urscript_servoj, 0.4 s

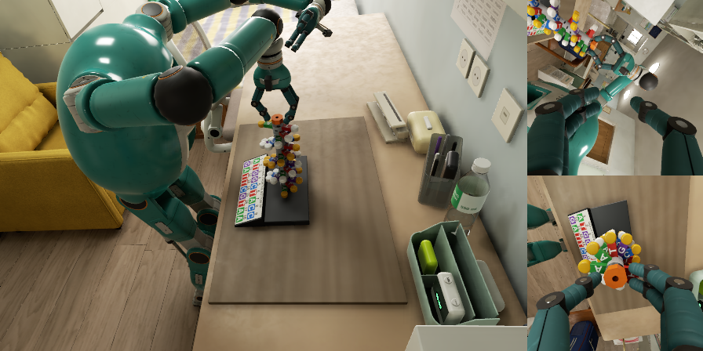R joints 109 58 -80 108 107 -87 81, 420 -116 1049, 0 0 -100, 99 -16 0, 35, tips 0 -26 146, 12 26 147, -12 26 147. L joints 85 64 -79 71 7 86 -70, 478 132 1146, -35 -94 0, 47 -17 87, 40, tips 0 29 145, 12 -28 147, -12 -28 146. Torso joints 477. Base. Camera 498 -885 1588, -13 71 -69, 99 6 -13
servoj([1.8970, 1.0170, -1.4030, 1.8843, 1.8678, -1.5124, 1.4194]) # right
rq_move(184) # right
set_thumb([0.000, -0.026, 0.146]) # right
set_index([0.012, 0.026, 0.147]) # right
set_middle([-0.012, 0.026, 0.147]) # right
servoj([1.4882, 1.1165, -1.3837, 1.2399, 0.1213, 1.4959, -1.2263]) # left
rq_move(175) # left
set_thumb([0.000, 0.029, 0.145]) # left
set_index([0.012, -0.028, 0.147]) # left
set_middle([-0.012, -0.028, 0.146]) # left
set_torso([0.477])
set_base([0.000, 0.000, 0.0000])

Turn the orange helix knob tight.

servoj([1.8272, 1.0063, -1.3176, 1.8759, 1.8350, -1.5689, 0.4691]) # right
rq_move(183) # right
set_thumb([0.000, -0.027, 0.146]) # right
servoj([1.4849, 1.1125, -1.3853, 1.2347, 0.1214, 1.4983, -1.2276]) # left
rq_move(174) # left
set_base([0.000, 0.000, -0.0001])
